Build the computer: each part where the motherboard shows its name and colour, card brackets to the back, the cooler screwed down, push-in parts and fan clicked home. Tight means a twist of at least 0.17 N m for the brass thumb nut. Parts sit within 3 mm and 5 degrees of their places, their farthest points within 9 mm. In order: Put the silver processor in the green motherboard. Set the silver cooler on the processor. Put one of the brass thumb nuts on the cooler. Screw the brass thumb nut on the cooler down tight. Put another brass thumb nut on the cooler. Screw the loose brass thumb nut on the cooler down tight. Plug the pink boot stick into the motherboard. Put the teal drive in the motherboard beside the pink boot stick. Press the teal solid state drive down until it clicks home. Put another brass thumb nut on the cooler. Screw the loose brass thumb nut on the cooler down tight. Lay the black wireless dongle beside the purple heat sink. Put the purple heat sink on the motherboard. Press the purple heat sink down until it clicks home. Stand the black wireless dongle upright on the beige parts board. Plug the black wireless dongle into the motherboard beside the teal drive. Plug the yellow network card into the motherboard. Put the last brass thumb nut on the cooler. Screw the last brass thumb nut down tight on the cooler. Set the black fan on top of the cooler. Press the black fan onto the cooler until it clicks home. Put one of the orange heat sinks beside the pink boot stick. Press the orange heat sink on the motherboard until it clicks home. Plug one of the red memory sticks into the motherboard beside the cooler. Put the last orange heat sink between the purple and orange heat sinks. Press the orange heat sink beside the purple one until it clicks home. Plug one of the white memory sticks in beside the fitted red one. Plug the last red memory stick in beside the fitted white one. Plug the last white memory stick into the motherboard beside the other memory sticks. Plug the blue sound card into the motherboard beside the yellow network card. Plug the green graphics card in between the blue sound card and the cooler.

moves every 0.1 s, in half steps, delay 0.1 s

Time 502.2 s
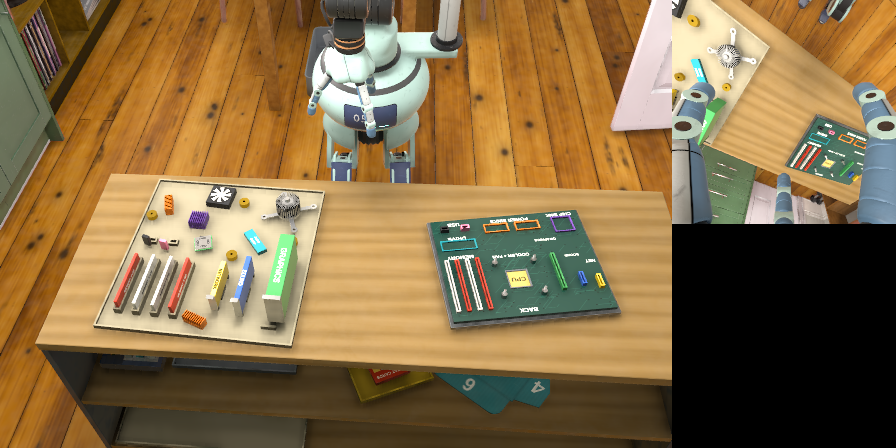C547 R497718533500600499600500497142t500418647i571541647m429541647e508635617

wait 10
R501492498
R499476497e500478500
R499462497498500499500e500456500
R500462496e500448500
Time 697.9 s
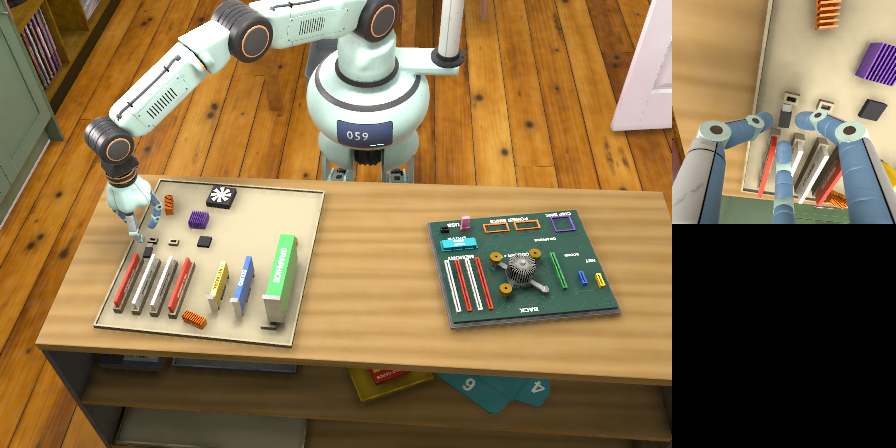C547 R378774506499600499591500459029t500479647i519511647m479512648e442689562

hold
R500500500
Rt500510500i505502500m496502500
Rt500531487
Rt500538474i504502500
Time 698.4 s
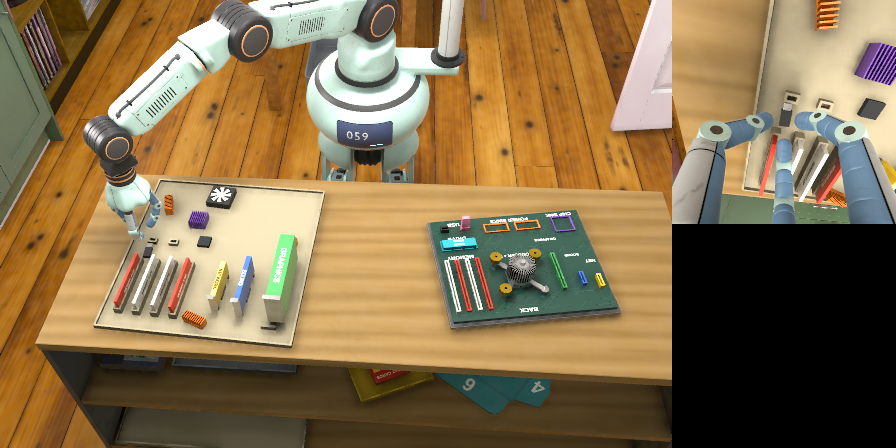C547 R378773506499600499591500459026t500480647i519511647m481511647e442689562

Rt500537464
Rt500524469m499501500
Rt500512481
Rt500504489
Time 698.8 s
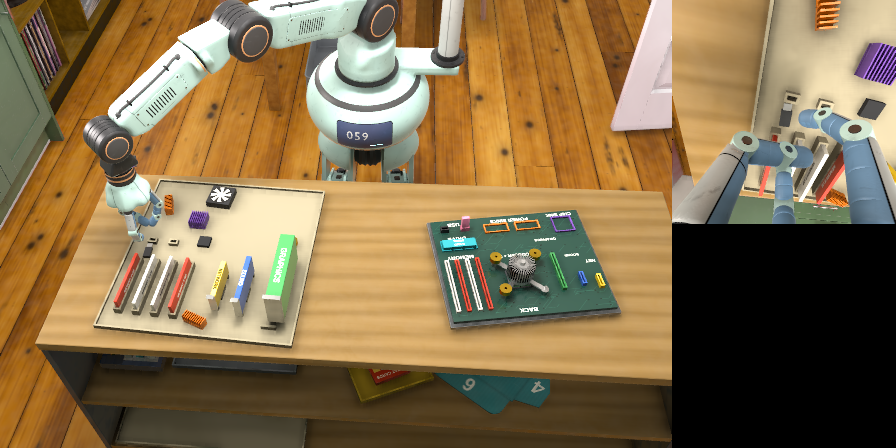C547 R378773506499600499591500459035t500524614i523513647m478513647e442689562

hold
Rt500500497
Rt500500498
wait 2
R500490500t500499498
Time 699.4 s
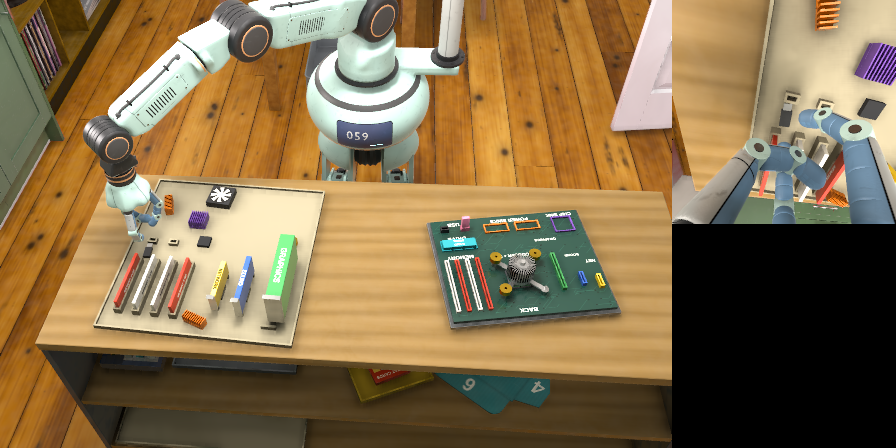C547 R378773506499600499591500459038t500528602i523513647m477513647e442689562

R500482500500502500500
R500478500500512500500t500499498
R500478500500522500500
R501480498500528500500
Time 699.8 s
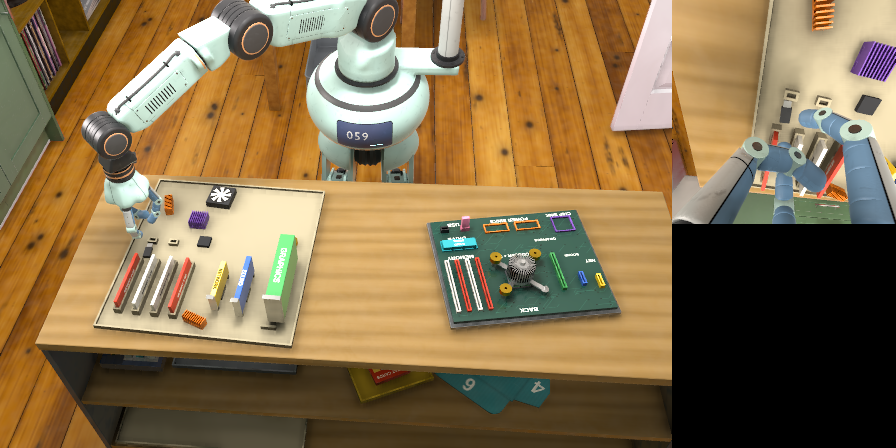C547 R378770506499600499590500456037t500528600i523513647m477513647e442687562

R501488498500530500500
R501498498500532500500t500500501
R501506496502532501500
R501512496503534499500t500501502
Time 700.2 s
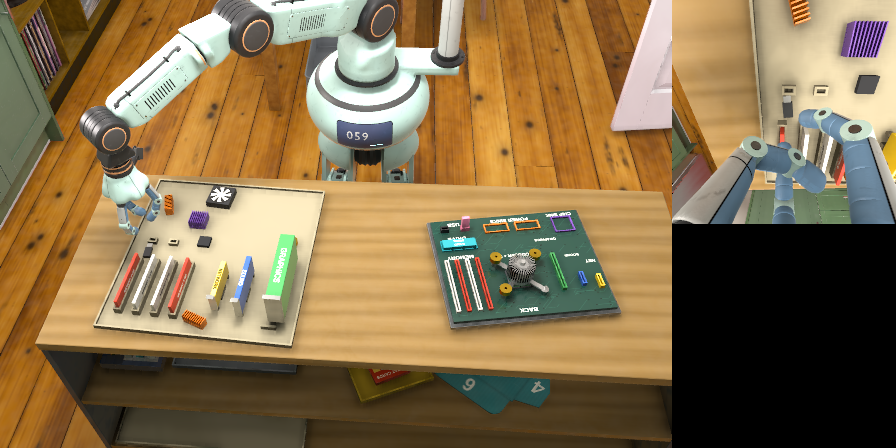C547 R378767506499600499578500437037t500527599i523513647m477513647e443686563

R501514496500536500500t500501502
R501516496500536500500t500501502
R503514497500534500500
R501514496500536500500
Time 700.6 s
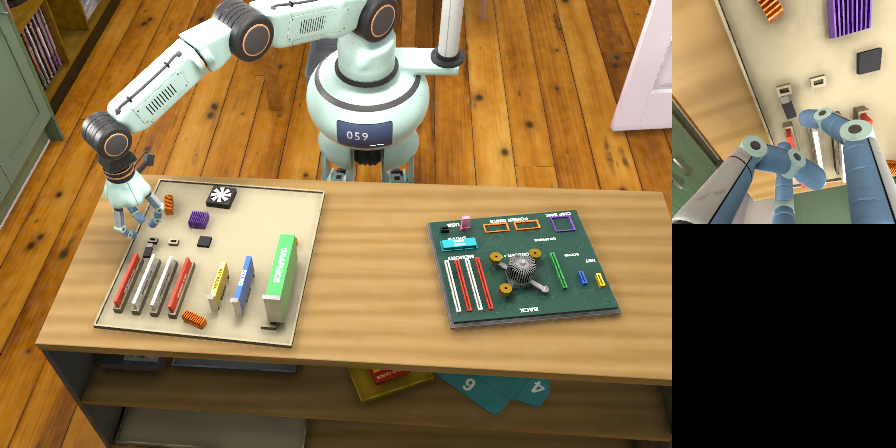C547 R379770505499600500559500419038t500528602i523513647m477513647e443689562

R501512498500536500500
R501514498500536500500
R501514496500536500500
R501514496501534498500
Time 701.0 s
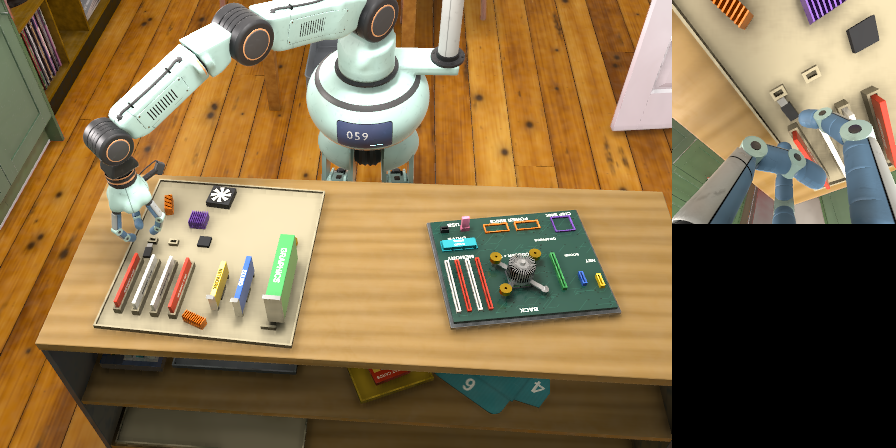C547 R379773504499600500534500406038t500529602i523513647m477513647e442690561

R501516496501534498500
R501514496500536500500
R501514498500534500500
R502516501500524500500
